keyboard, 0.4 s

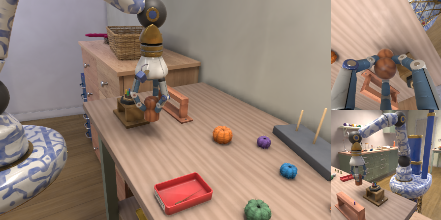R -31 292 640, 0 100 0, -73 0 68, 29, tips 0 -24 146, 19 11 146, -19 10 146. Base. Camera 391, 1 43 90, 100 -3 0

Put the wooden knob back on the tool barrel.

> a24 r66 w33 q5 x15
